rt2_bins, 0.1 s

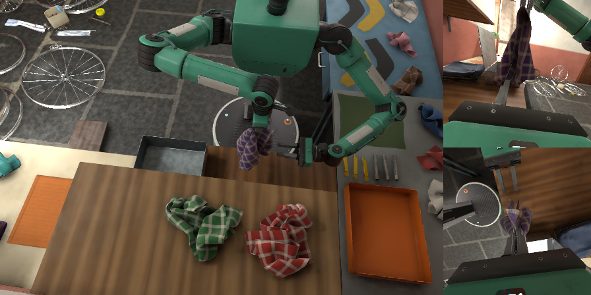R 509 -19 345, 0 1 -100, 100 0 0, 3. L 500 82 189, 1 -100 0, -100 -1 0, 32. Base. Camera 1091 -61 1277, -46 -7 -88, -14 99 -1

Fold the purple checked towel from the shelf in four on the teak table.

0 128 128 128 128 128 128 243 127 122 128 132 127 128 180 128 128 128
